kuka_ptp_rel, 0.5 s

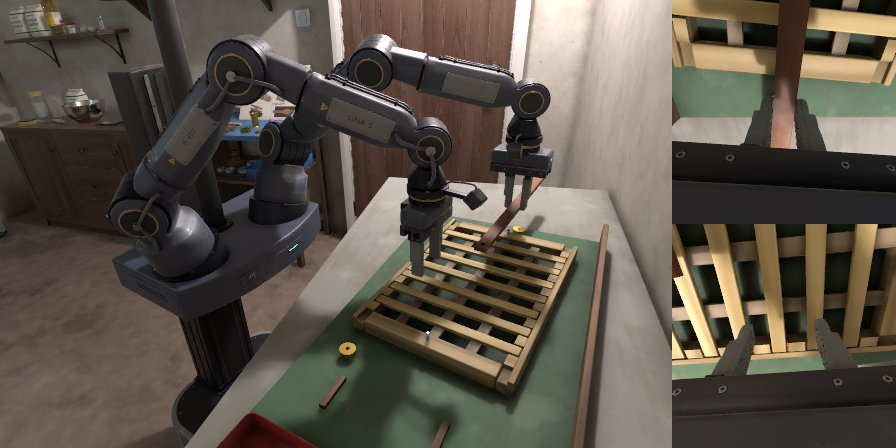R joints -39 58 -19 67 -2 65 30, 539 40 86, 0 0 -100, -4 -100 0, 60. L joints -11 56 -45 53 17 75 68, 622 318 102, 0 0 -100, -100 4 0, 21. Torso joints 459. Base. Camera 804 -559 506, -55 70 -46, 81 58 -9

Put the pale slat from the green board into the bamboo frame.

R: PTP_REL {A1 7.74, A2 -11.42, A3 -1.85, A4 8.90, A5 -2.82, A6 -0.81, A7 -10.19}
L: PTP_REL {A1 -10.05, A2 1.19, A3 0.52, A4 6.37, A5 -0.21, A6 -3.86, A7 8.42}
L: GRIP(8.7)
